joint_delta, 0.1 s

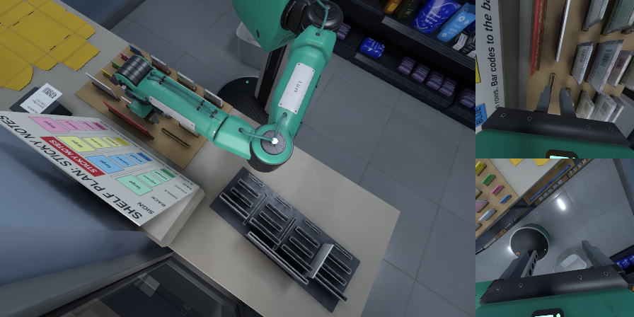R joints 152 82 -117 119 -65 116 -139, 378 -441 339, 0 0 -100, 0 -100 0, 110. L joints 86 39 -85 101 88 -94 -2, 585 167 112, -1 0 -100, -90 -44 1, 20. Torso joints 579. Base. Camera 591 595 795, -23 -24 -94, -86 51 8

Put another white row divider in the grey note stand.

R501499501499501501500500 L511424488431500509508500 T499 B500500500
